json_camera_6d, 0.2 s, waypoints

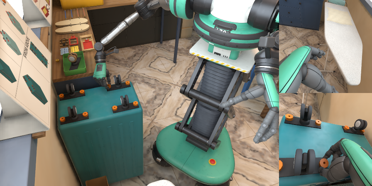R -178 -41 1278, 27 73 62, -20 68 -71, 9, tips 15 29 124, 16 63 125, 6 44 67, -10 40 59, -21 40 54. L 269 73 588, -66 68 32, -51 -72 48, 96, tips 15 12 123, 21 -106 124, 4 -106 125, -13 -107 122, -28 -104 102. Base. Camera 1568, -2 -73 -68
{"right": {"position": [-0.178, -0.041, 1.278], "rotation": [0.944, -0.066, -0.324, -0.197, 0.676, -0.711], "gripper": 0.009, "thumb": [0.015, 0.029, 0.124], "index": [0.016, 0.063, 0.125], "middle": [0.006, 0.044, 0.067], "ring": [-0.010, 0.040, 0.059], "little": [-0.021, 0.040, 0.054]}, "left": {"position": [0.269, 0.073, 0.588], "rotation": [-0.552, -0.154, -0.819, -0.510, -0.715, 0.478], "gripper": 0.096, "thumb": [0.015, 0.012, 0.123], "index": [0.021, -0.106, 0.124], "middle": [0.004, -0.106, 0.125], "ring": [-0.013, -0.107, 0.122], "little": [-0.028, -0.104, 0.102]}, "base": [0.000, 0.000, 0.000]}

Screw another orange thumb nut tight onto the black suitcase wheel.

{"right": {"position": [-0.178, -0.042, 1.279], "rotation": [0.831, 0.138, -0.540, -0.506, 0.593, -0.627], "gripper": 0.000, "thumb": [0.014, 0.033, 0.123], "index": [0.016, 0.060, 0.124], "middle": [0.006, 0.043, 0.066], "ring": [-0.010, 0.040, 0.060], "little": [-0.021, 0.040, 0.053]}, "left": {"position": [0.269, 0.073, 0.588], "rotation": [-0.552, -0.153, -0.819, -0.511, -0.715, 0.478], "gripper": 0.096, "thumb": [0.015, 0.012, 0.123], "index": [0.021, -0.106, 0.124], "middle": [0.004, -0.106, 0.125], "ring": [-0.013, -0.107, 0.122], "little": [-0.028, -0.104, 0.102]}, "base": [0.000, 0.000, 0.000]}
